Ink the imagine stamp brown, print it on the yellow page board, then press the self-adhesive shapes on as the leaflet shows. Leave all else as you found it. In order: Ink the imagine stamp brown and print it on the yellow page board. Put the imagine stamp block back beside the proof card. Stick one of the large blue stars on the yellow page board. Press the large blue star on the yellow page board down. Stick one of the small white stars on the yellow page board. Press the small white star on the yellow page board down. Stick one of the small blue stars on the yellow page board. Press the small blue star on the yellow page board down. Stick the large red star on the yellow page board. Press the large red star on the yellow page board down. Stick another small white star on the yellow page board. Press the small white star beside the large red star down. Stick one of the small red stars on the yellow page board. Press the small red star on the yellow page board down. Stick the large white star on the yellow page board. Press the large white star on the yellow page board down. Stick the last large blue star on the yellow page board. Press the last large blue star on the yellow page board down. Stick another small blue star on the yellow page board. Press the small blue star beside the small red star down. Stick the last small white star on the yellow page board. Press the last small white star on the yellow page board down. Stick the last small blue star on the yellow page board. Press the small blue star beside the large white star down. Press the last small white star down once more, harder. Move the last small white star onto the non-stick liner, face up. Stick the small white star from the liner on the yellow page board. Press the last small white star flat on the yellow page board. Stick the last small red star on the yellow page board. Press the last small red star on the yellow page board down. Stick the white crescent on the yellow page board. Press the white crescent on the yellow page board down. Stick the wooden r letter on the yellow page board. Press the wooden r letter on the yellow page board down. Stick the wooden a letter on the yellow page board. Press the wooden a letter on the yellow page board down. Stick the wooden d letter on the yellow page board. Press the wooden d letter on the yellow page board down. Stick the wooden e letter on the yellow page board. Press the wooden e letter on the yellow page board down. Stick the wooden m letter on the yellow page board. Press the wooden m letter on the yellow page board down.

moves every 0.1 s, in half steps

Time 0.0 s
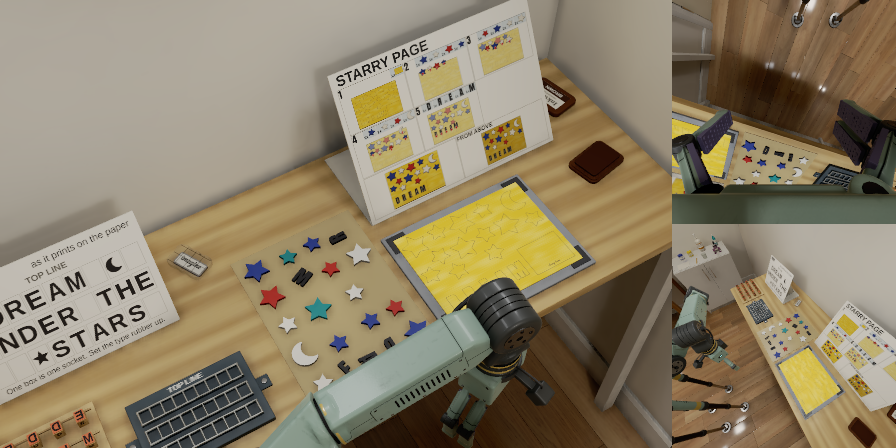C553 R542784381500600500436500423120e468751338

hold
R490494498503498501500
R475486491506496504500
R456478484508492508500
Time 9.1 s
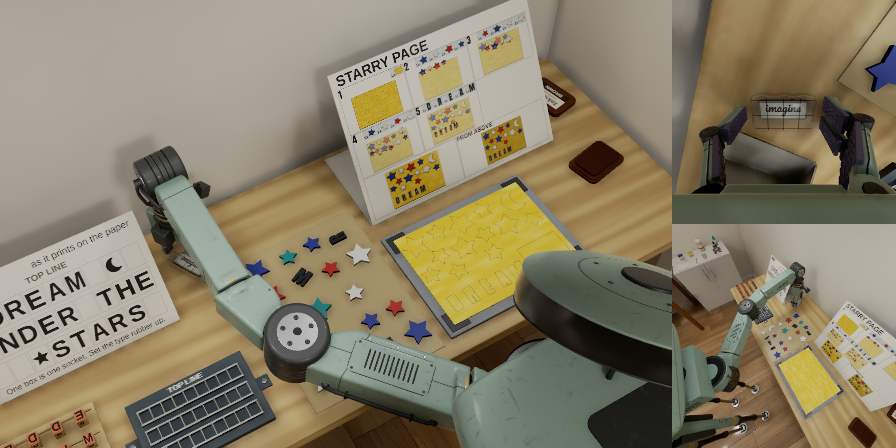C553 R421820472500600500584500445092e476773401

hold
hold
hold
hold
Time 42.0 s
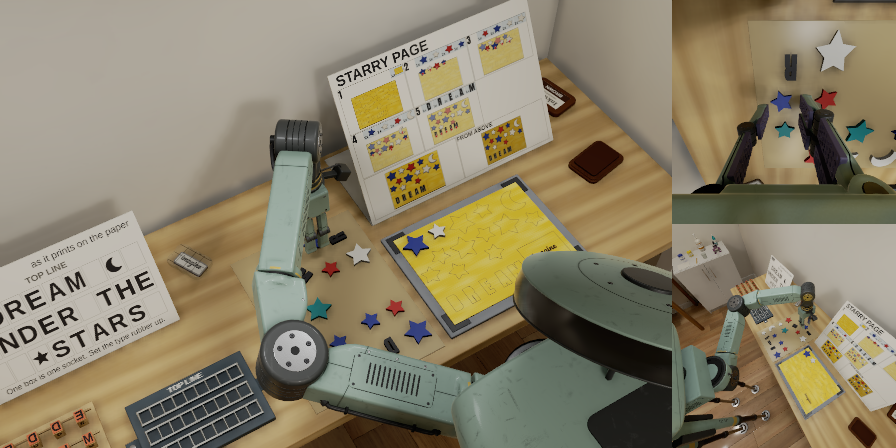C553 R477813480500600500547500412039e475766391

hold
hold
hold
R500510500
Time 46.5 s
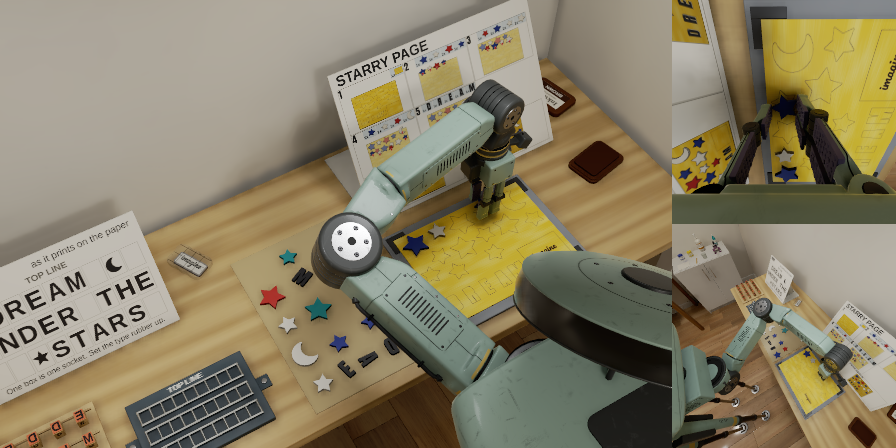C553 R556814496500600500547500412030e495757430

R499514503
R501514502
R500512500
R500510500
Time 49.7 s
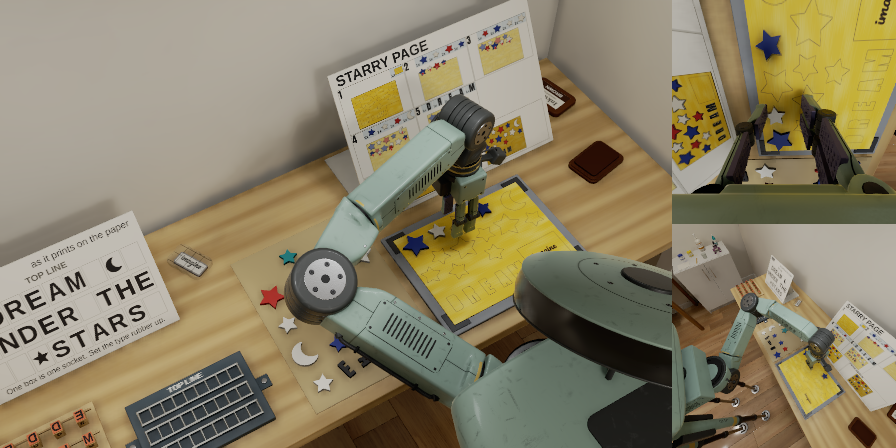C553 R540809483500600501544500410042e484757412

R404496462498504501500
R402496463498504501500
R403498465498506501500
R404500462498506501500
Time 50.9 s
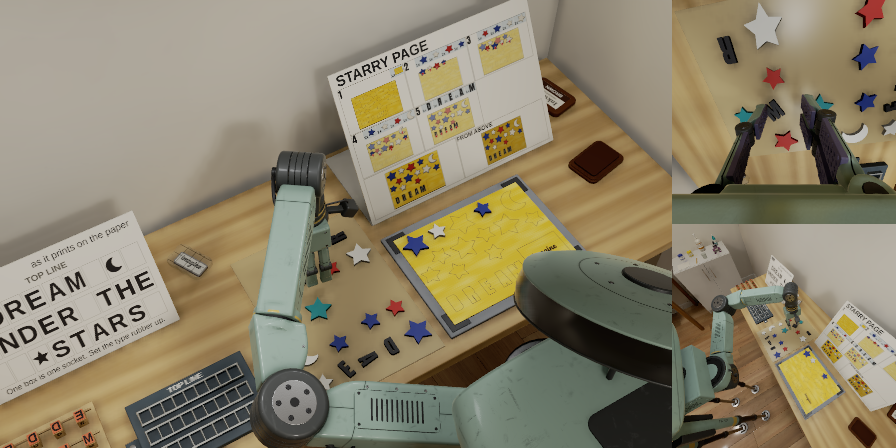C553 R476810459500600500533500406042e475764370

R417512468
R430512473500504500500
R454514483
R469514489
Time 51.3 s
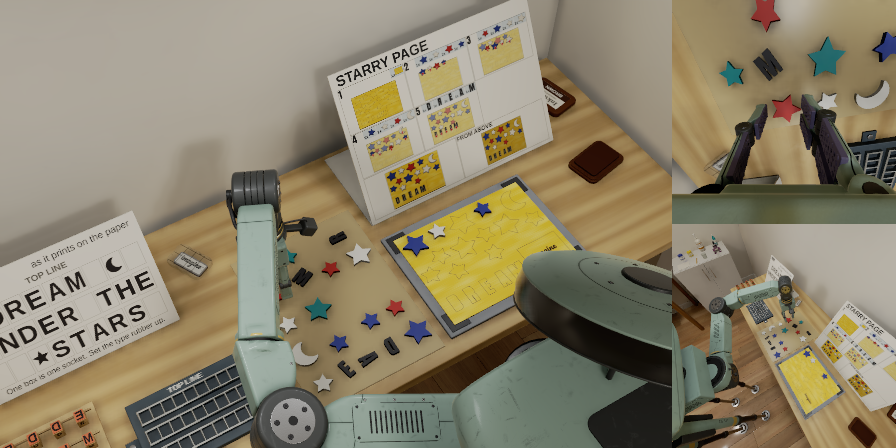C553 R461812453501600500530500405042e474767365

R487508495
hold
R500502500
hold
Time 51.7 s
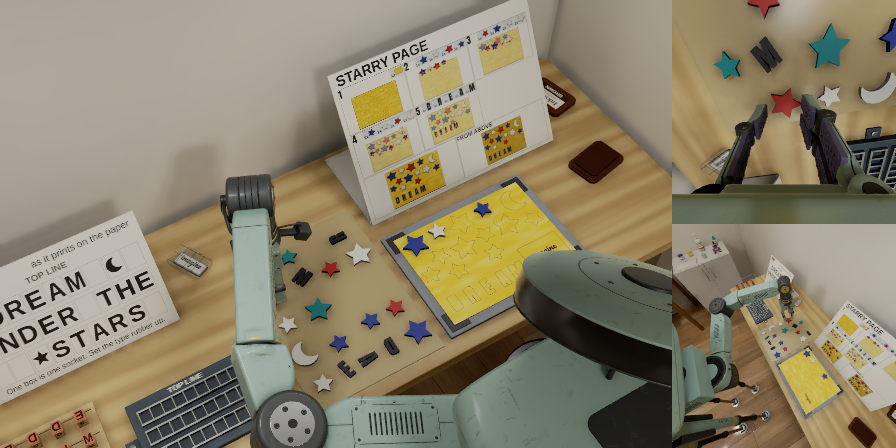C553 R459813453500600500530500405042e474768365

R500500500
hold
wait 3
R501510497
R503520497
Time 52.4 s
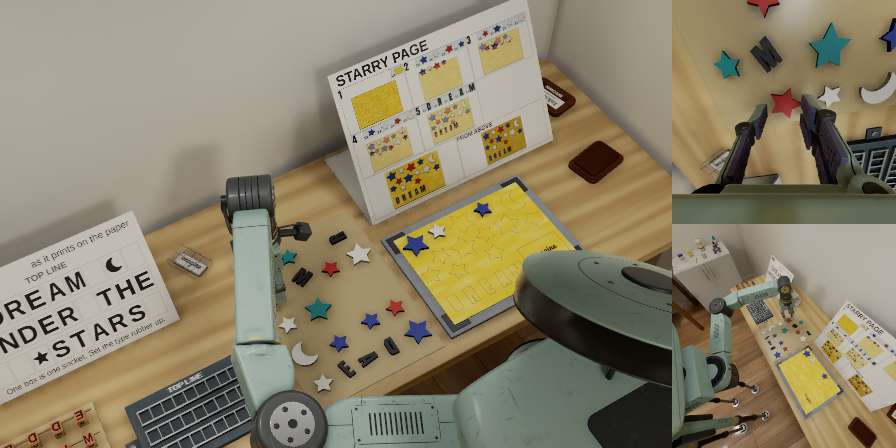C553 R459814452500600500530500405042e474768364

R501524497
R500522500
R500516500
R500508500
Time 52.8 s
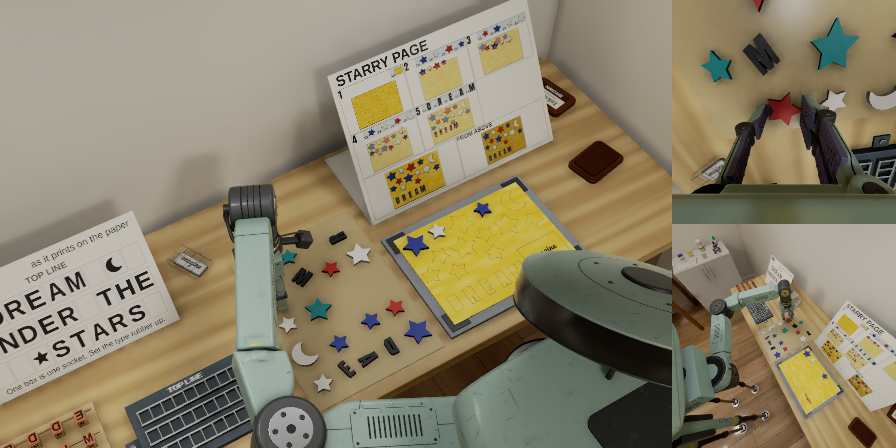C553 R459819452500600500530500405042e474770364

hold
hold
R500500500500502500487
hold
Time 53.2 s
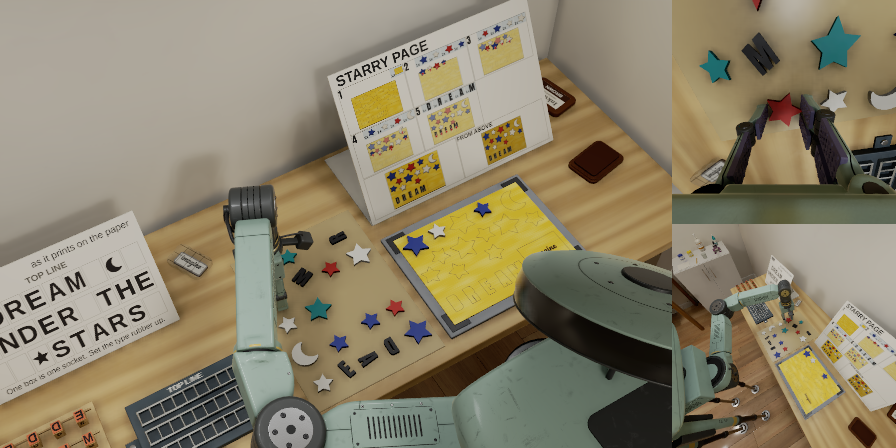C553 R459819452500600500529500404038e474771364

hold
hold
hold
R500500500500500500493
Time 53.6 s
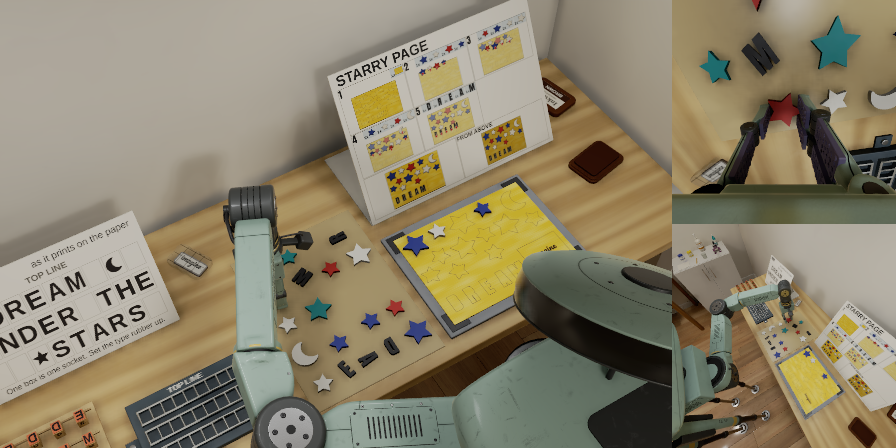C553 R459819452500600500529500404033e474771364

hold
R500490500
R504478500
R524468510
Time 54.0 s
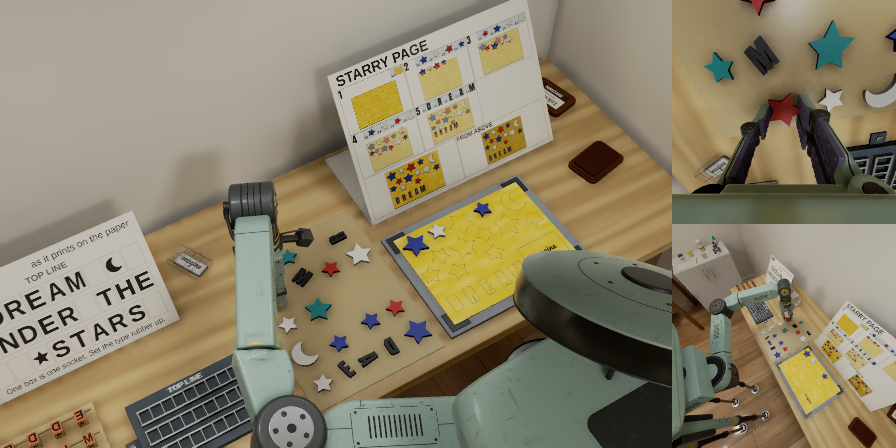C553 R460816452500600500529500404033e474769364

R545464520
R567472530500502500500
R585478536
R592484539500502500500
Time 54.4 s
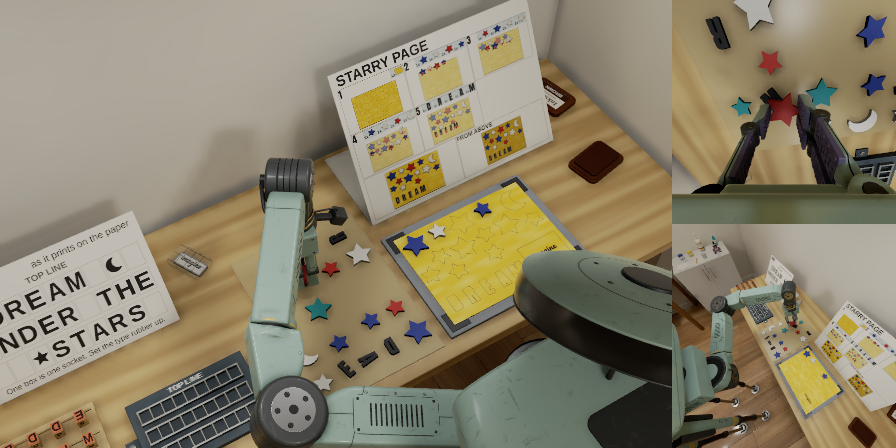C553 R474810458500600500528500404033e475765369

R592490539
R593492541499504498500
R593494541
R593496541
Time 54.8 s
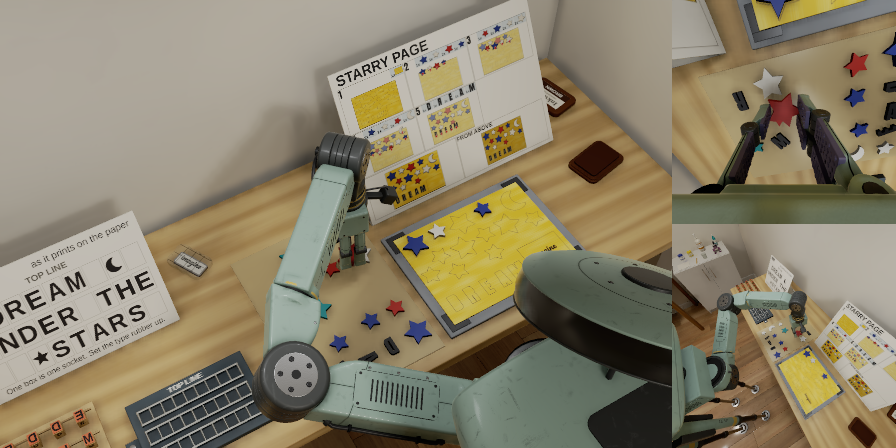C553 R497809468500600500526500404033e475761380

R592496539502502499500
R592498539500504500500
R593500541
R591502542502502499500
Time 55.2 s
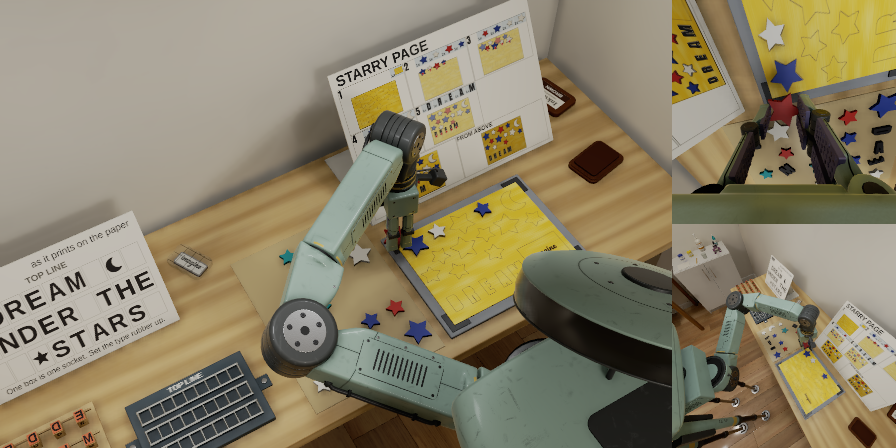C553 R515808476499600499525500403033e478758394

R592504539502504499500
R592506539
R591510540499502498500
R579512534
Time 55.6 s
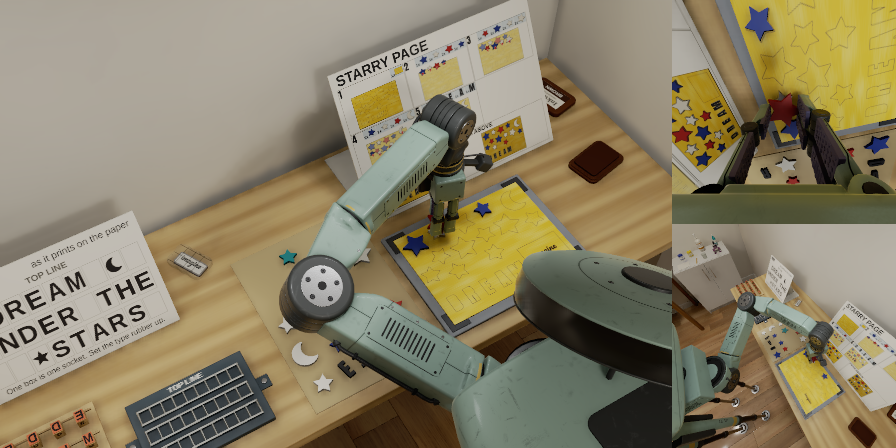C553 R535810484500600499523499403033e484756411

R568514528502502499500
R545514520
R527516513
R511510506
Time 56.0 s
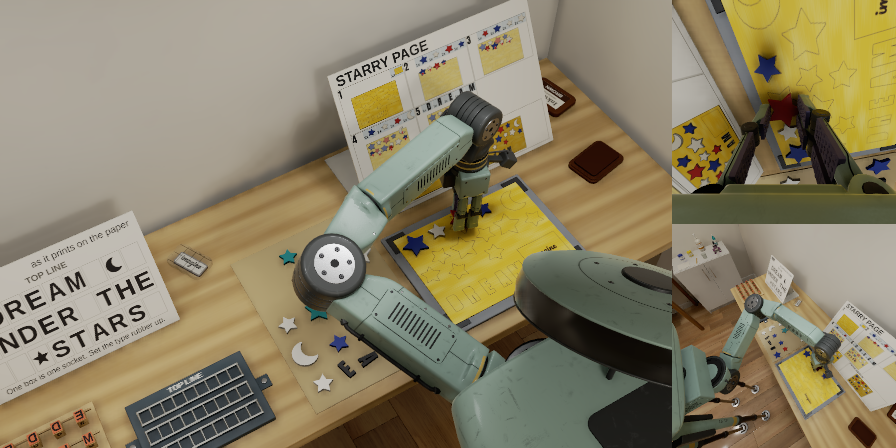C553 R547813489500600500522500402033e488756420

hold
hold
R499500498
R500502500
R501506502
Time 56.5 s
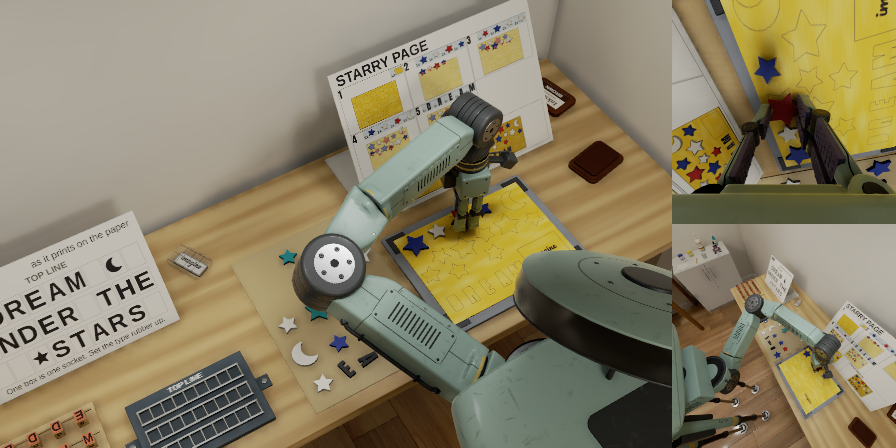C553 R547813489500600500522500402033e488756420

R499512503
R499514503
R500514500
R500512500
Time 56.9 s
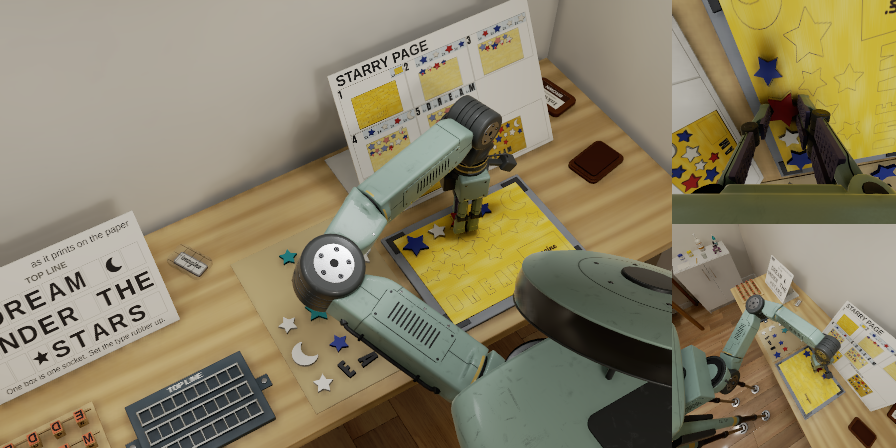C553 R547816489500600500522500402033e488757420

R500508500
R500504500
hold
hold
hold
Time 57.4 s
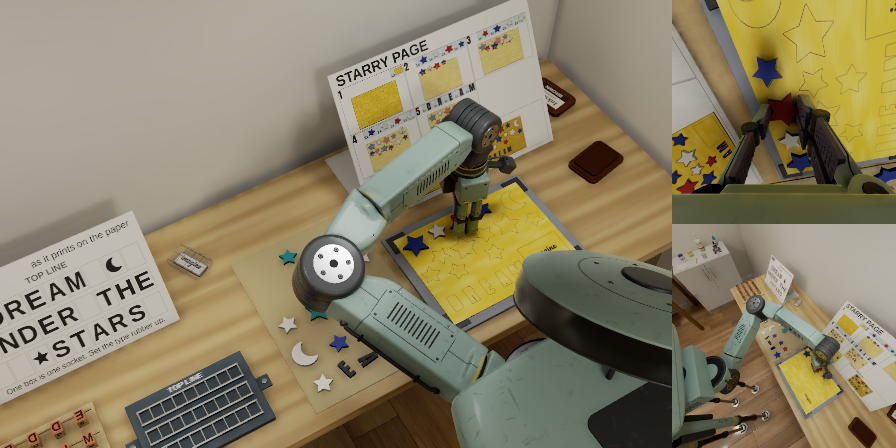C553 R547817489500600500522500402033e488758421

R500500500500500500510
R500500500500500500509
hold
hold
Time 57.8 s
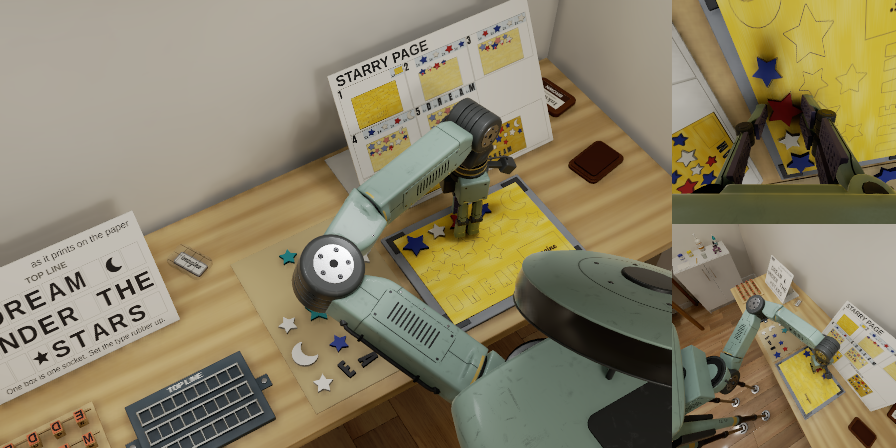C553 R547817489500600500522500402042e488758421

R500498500
R500488500
R500480496
R505488476493500499500
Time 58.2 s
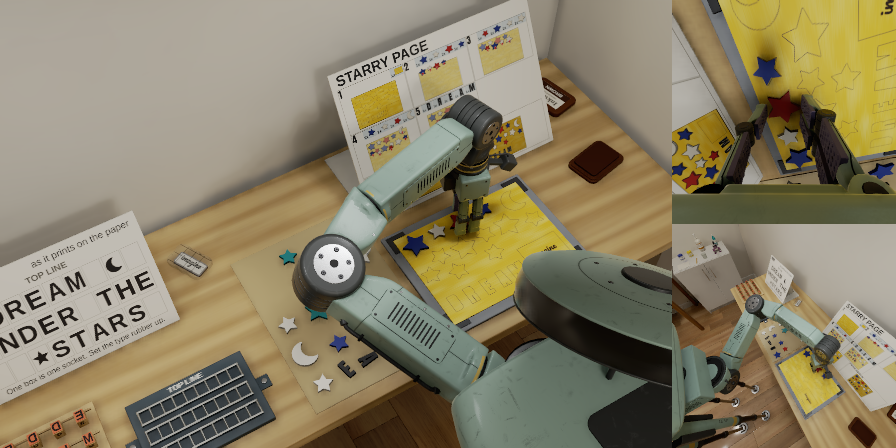C553 R547815489500600500522500402042e488757420

R509500459486500497500
R507508469
R502512488496500500500
R502510499
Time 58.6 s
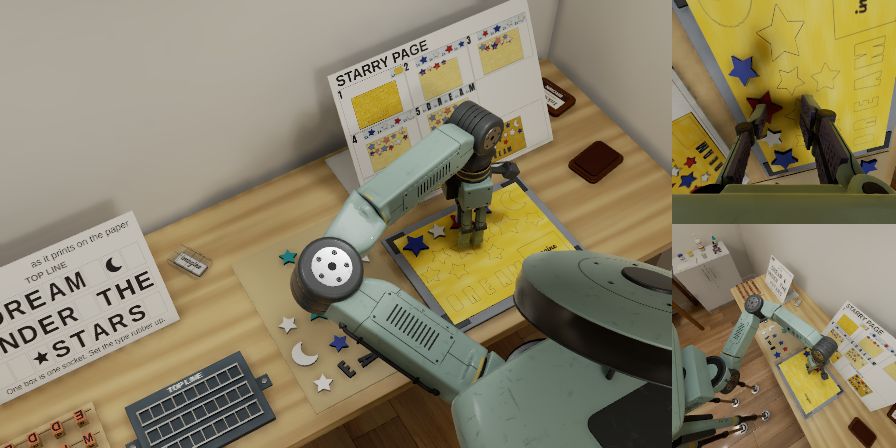C553 R548816483501600494522494403042e487757419

hold
hold
R502496499
R497484497
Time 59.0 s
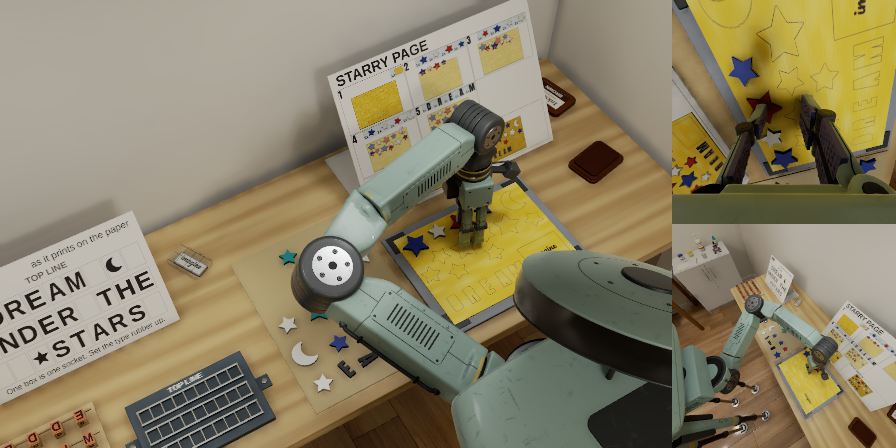C553 R548815483501600493522493403042e488757419

R477474488506502500500
R457470475513506501500
R434476463512508502500
R421484457503508501500
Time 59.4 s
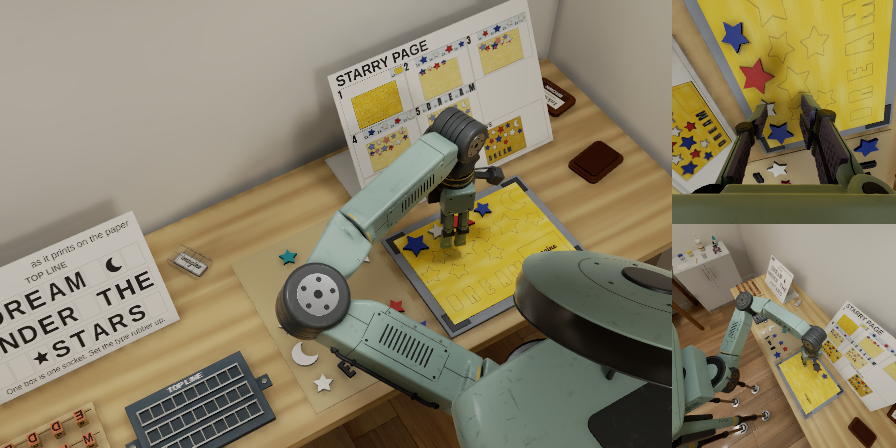C553 R537810477500600501518501402042e483756408

R413490452500508500500
R414494451500510500500
R414496450498510501500
R413498452498510501500
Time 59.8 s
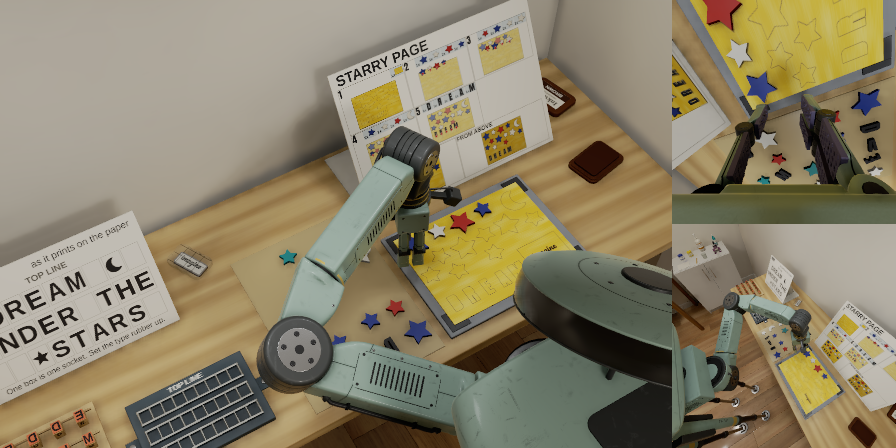C553 R518808466500600500510500401042e476760389

R413498454498508501500
R415500453498508501500
R414502451498510501500e498514427
R413504452500510500500e509488423
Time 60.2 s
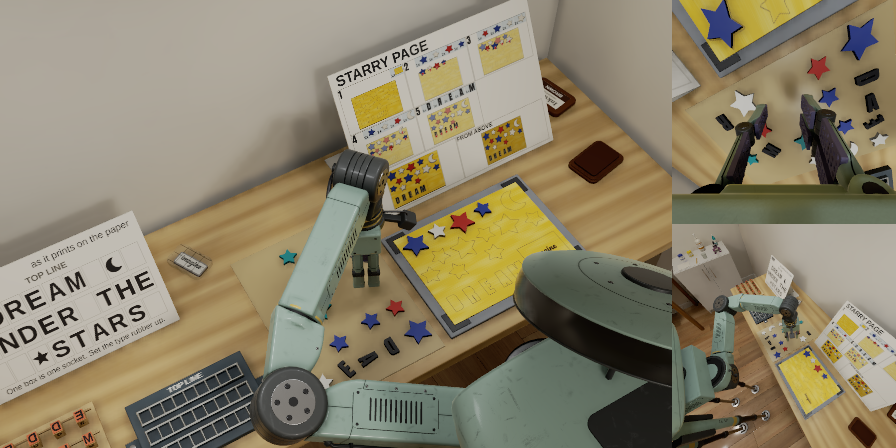C553 R501808457501600500504500400042e474764372

R413504452501508502500e512488430
R415504453499508503500e507506440
R413508454498508501500
R413510452500510500500
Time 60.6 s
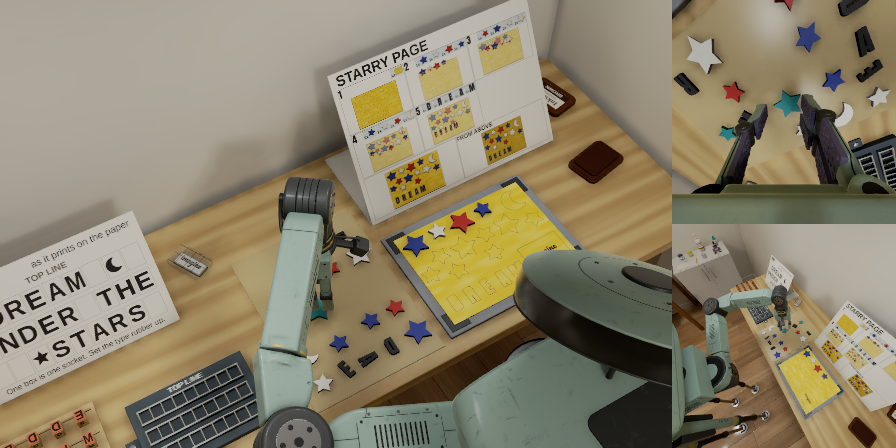C553 R480810446501600500497500400042e476765358

R426512459500508500500e514490457
R440514467499506503500e516478465
R458514477499504503500e509494479
R475514487
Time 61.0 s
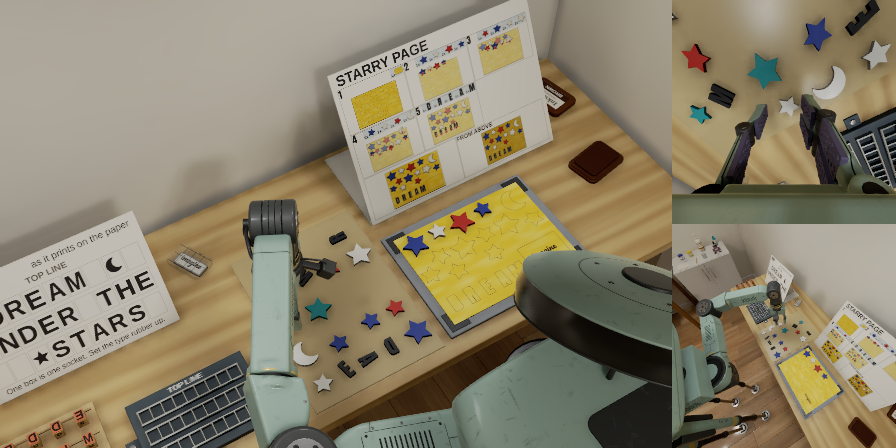C553 R468813439500600500492500400042e478764351

R486508493
R497502497
hold
hold
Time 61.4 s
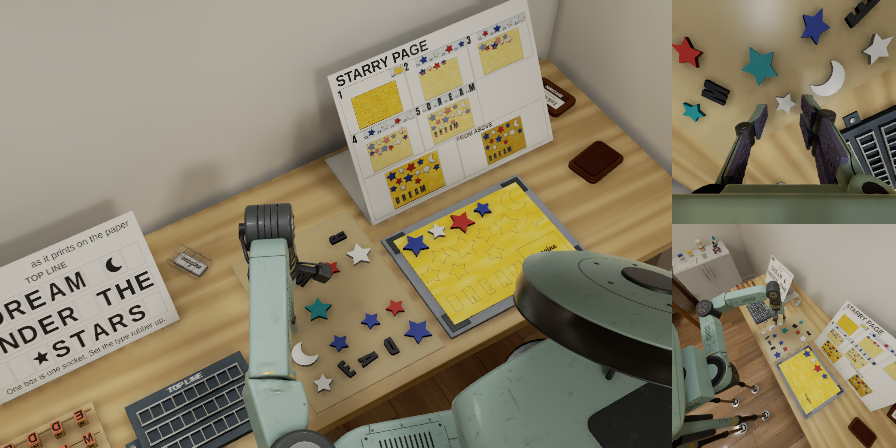C553 R467813438500600500492500400042e479765350

R500506500500502500489
R502510499
R502512499
R502512499
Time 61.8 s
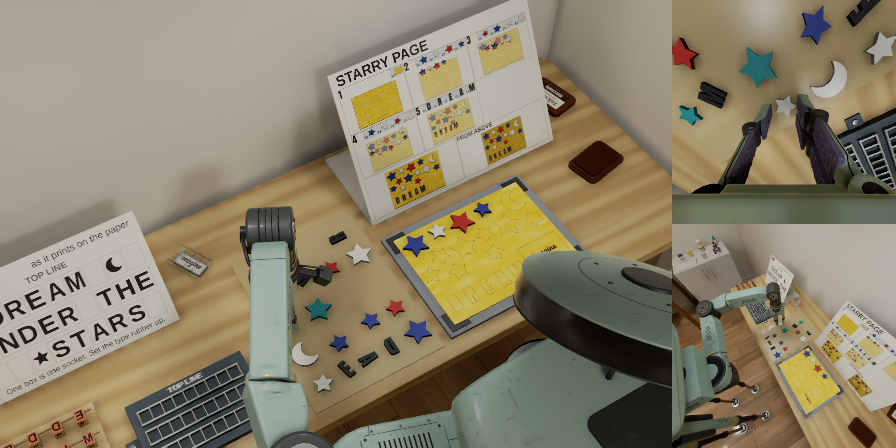C553 R467816438500600500491500400031e478766349

R502516499
R500520500
R500516500
R500510500
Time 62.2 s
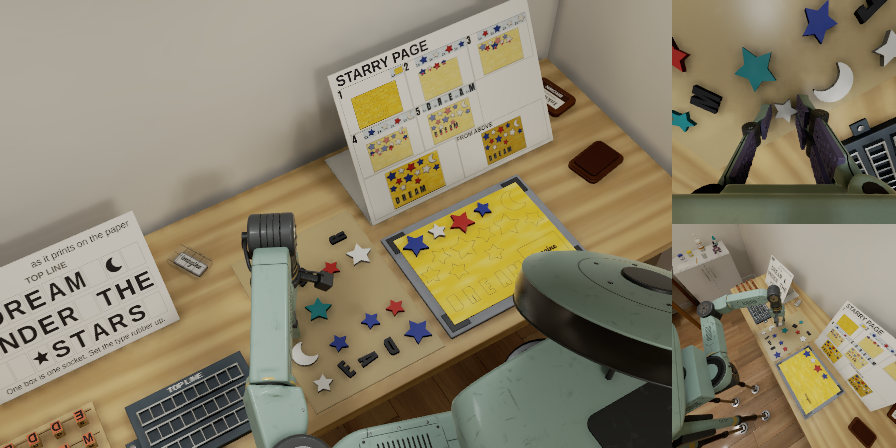C553 R467819438500600500491500400031e478768349

hold
hold
hold
R500500500500500500487
hold
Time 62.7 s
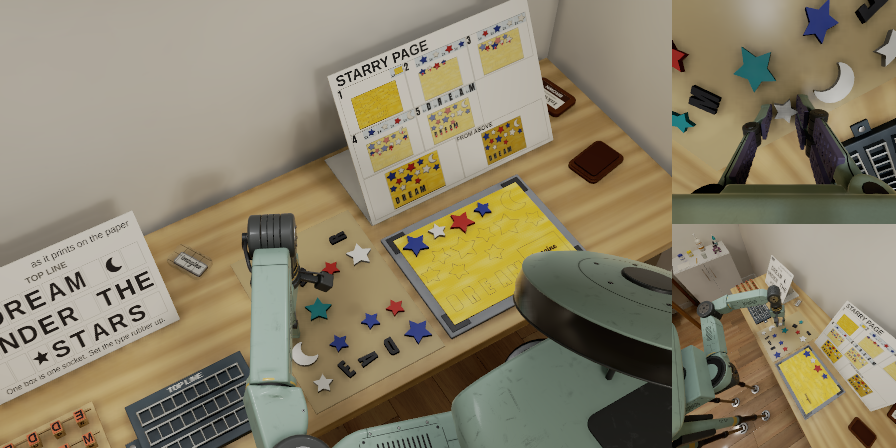C553 R467819438500600500491500400028e478768349

hold
hold
hold
hold
R500494500500500500494
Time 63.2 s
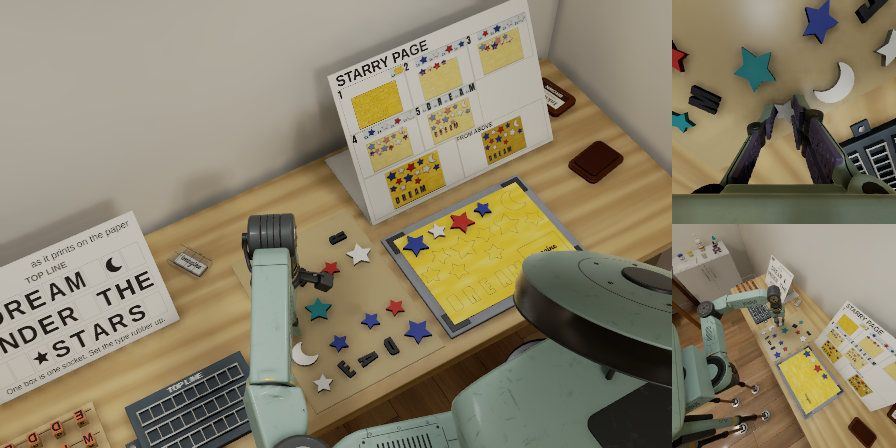C553 R467819438500600500491500400022e478768349

R500482500
R511472506
R534466518500498500500
R561468531
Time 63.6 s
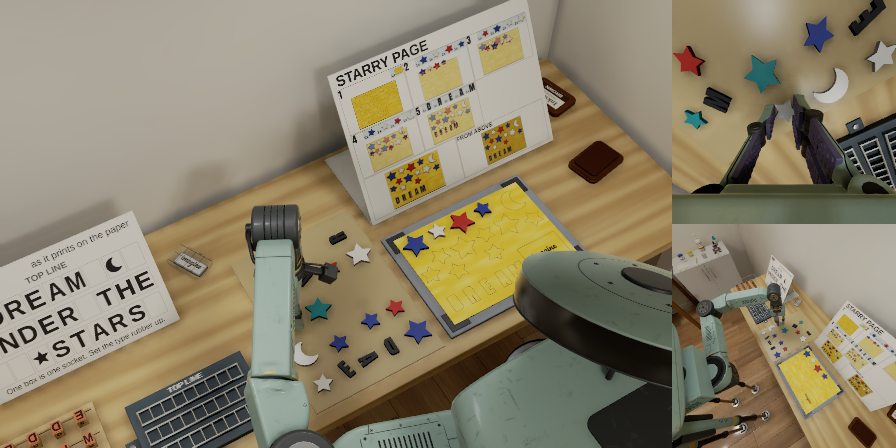C553 R469815439500600500492500400022e478765351

R582476539500496500500
R590484544500494500500
R596488548
R597490550499496498500
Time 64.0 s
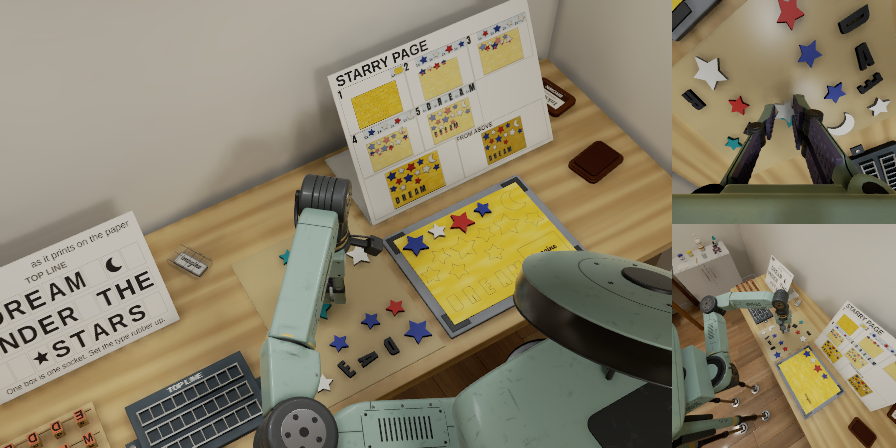C553 R490810449499600500495500400022e477759361

R596492548499494498500
R594494547502494499500
R594498549502496499500
R596498548501496497500e500500587
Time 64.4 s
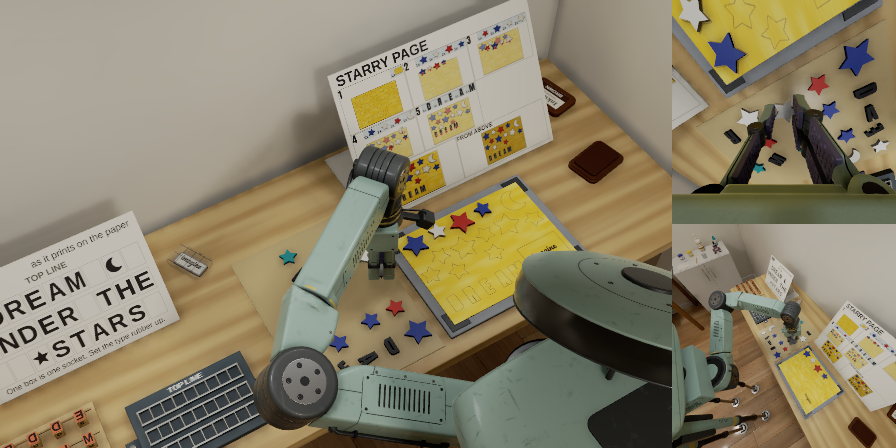C553 R511808460499600500499500400022e478754377

R596500548501496497500e501508591
R596502548502494499500e513496592
R597504550500494500500e515504598
R596504548500496500500e519516603
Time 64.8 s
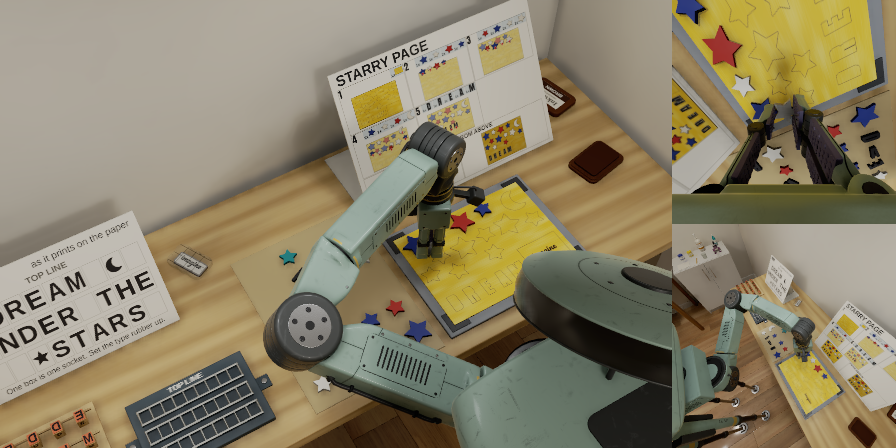C553 R532809470499600500503500400022e480754397

R596508548501496497500e528508599
R586510544502496499500e535496583
R575512540502496499500e537492571
R558516530e528496551
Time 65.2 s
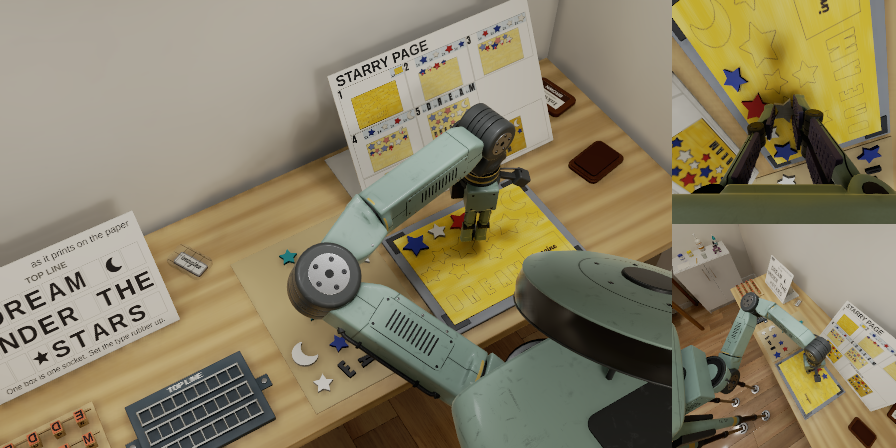C553 R552811480500600499506500400022e488754417

R538518519502498499500e518500533
R519514509e508506518
hold
hold
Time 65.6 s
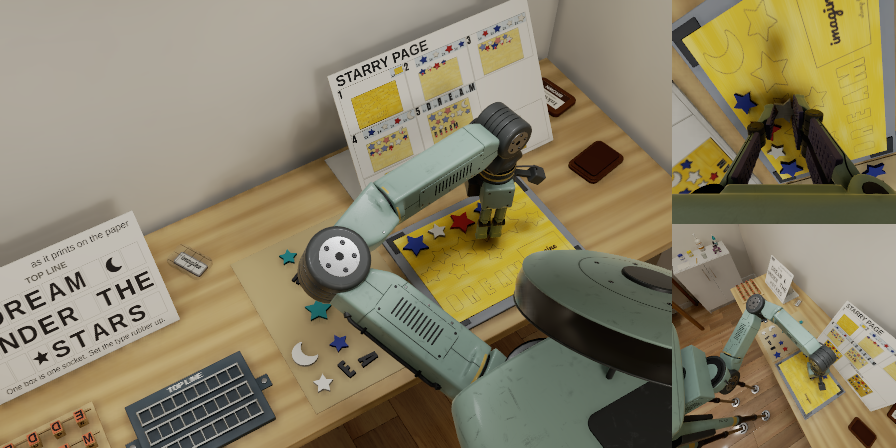C553 R557814483500600500507500400022e490755422

R500500500
hold
R501502502
R499508503500498500500
R499514503
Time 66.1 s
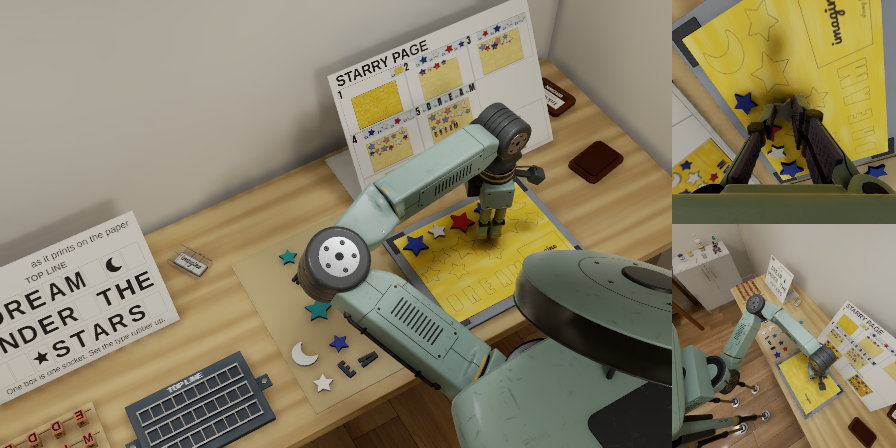C553 R557814483500600500508500400022e490755422

R501516502
R500514500
R500510500
hold
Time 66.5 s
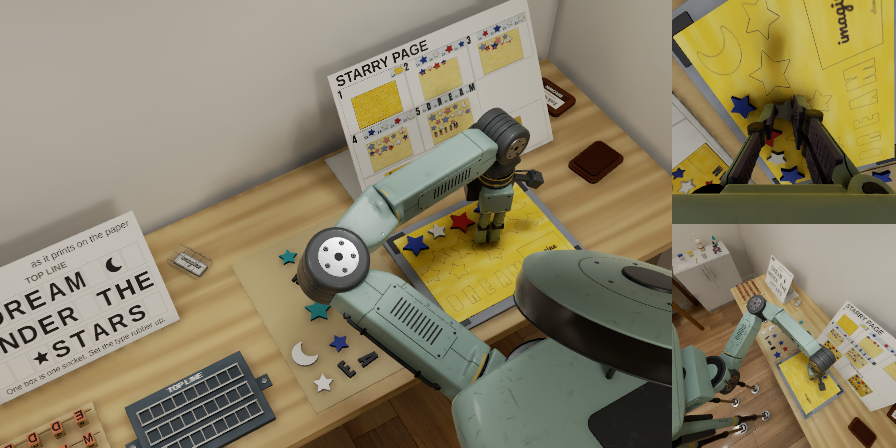C553 R557817483500600500508500400022e490756423

hold
R500502500500500500510
hold
hold
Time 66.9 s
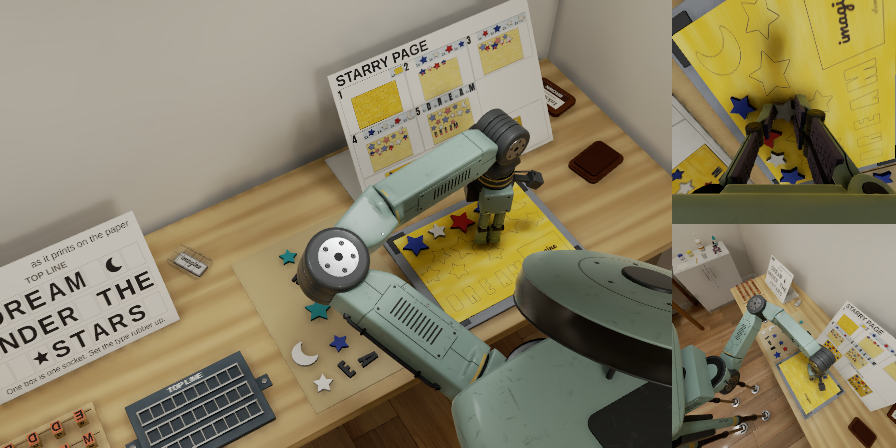C553 R557818483500600500508500400028e490757423

hold
R500496500
R500488500
R501480497498500501500
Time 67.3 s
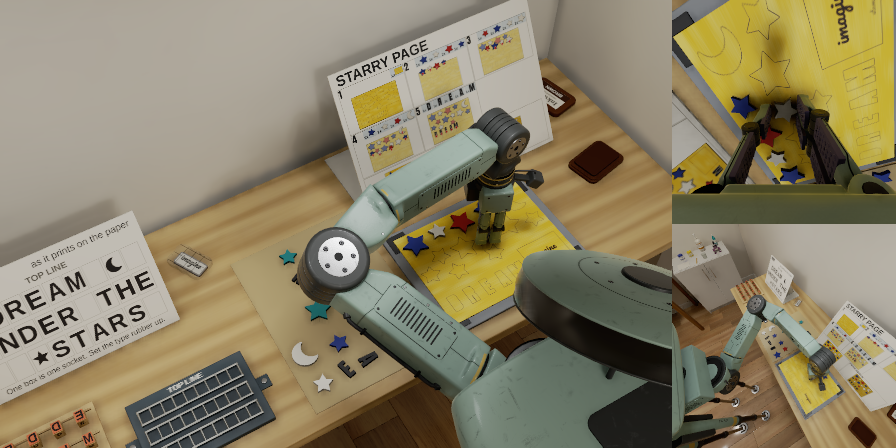C553 R557817483500600500508500400032e490756423

R502486480491500499500
R502498464486500497500
R502508473
R501514491496500500500
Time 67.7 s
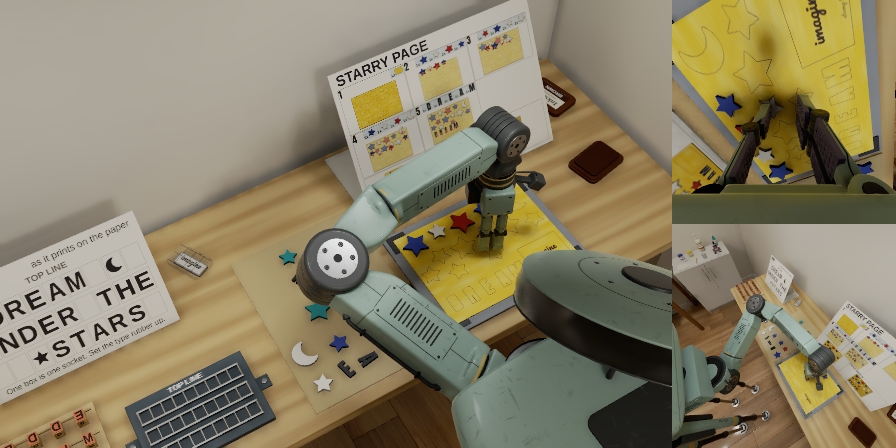C553 R558815478501600494508494401032e490756422

hold
R500506500
hold
hold
R500496500
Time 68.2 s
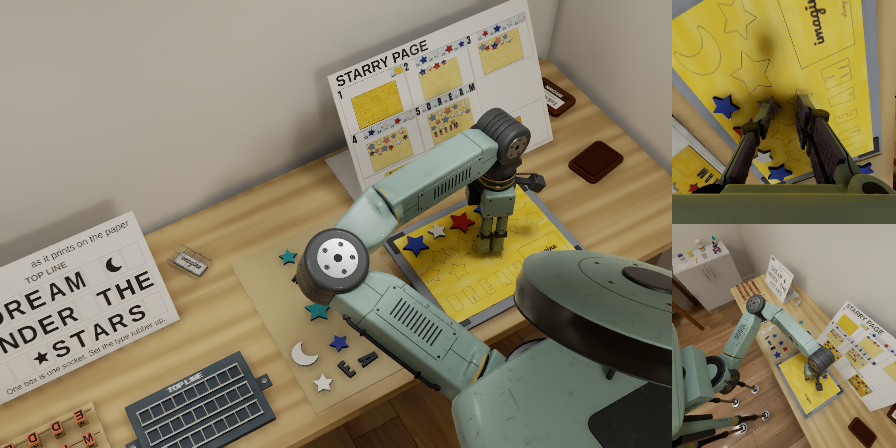C553 R558816478501600493508493401032e490756422

R495486498500500500500
R476474495507502501500
R450468490513502501500
R425474486511502500500
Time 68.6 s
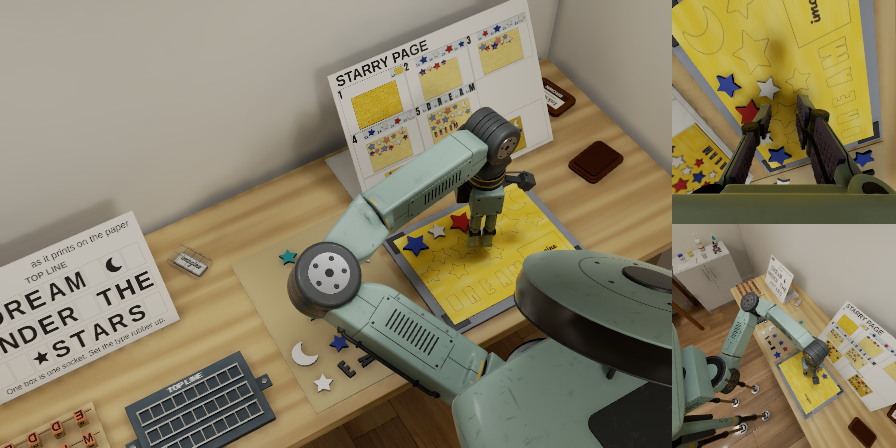C553 R550810476500600500507500400032e487754416

R409482484504504500500
R400490484500504500500
R398494484498504501500
R398498484498504501500
